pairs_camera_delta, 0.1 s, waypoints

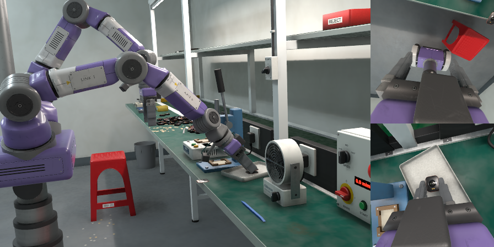R 219 146 1332, 67 69 27, 24 15 -96, 32. L -130 -10 1439, 6 99 16, 24 14 -96, 94. Camera 397, -6 -99 -16

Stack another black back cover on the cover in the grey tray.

R: position x=+0 y=+2 z=+0 rotation rx=-0.5 ry=-0.5 rz=+0.0 grip=+10 | L: position x=+0 y=+0 z=+0
